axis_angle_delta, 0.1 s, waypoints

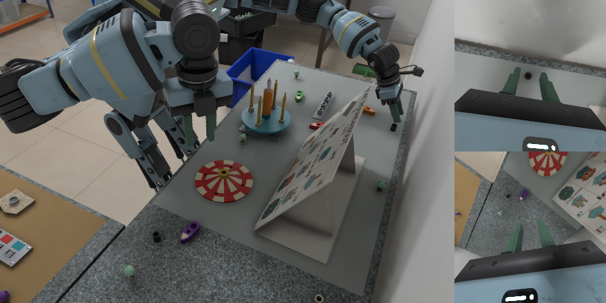R 401 -413 1128, -1 0 -100, 64 77 -1, 30. L 746 266 863, 49 -1 -87, -3 -100 -1, 40. Base. Camera 687 -847 1549, -35 66 -66, 88 47 0

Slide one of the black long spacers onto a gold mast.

right position: 0.1 0.0 0.1
left position: 0.0 0.0 -2.0
base: 0.0 0.1 0.0
